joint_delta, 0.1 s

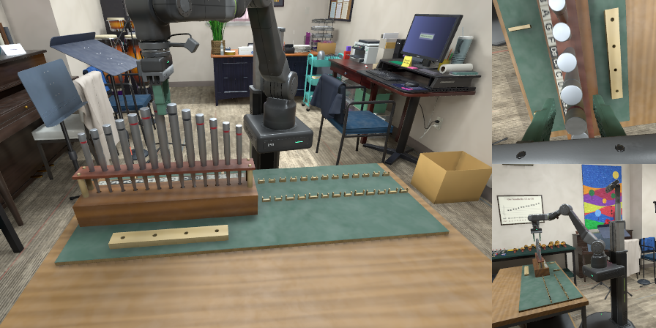R joints 41 45 44 0 91 60, 495 -466 327, 1 0 -100, 98 -19 1, 47. Torso joints 479. Base. Camera 1214 -416 541, -85 19 -48, 22 98 0

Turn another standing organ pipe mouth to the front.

R504504490500506586500 B500500500
